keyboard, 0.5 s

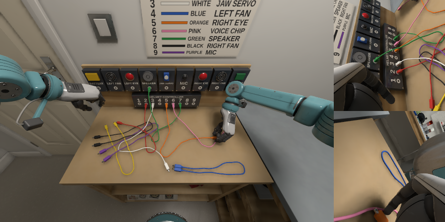R 231 476 294, -33 94 2, -7 0 -100, 11, tips 15 28 125, 15 66 125, 7 43 74. L -267 297 312, -24 91 35, -82 0 -57, 11, tips 16 -29 124, 15 -66 126, 6 -43 74. Base. Head 0 46. Camera 493, 0 72 70, 100 0 0

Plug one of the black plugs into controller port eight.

R> f3 x7 thumb 0 6 0 index 0 -6 0 L> x1
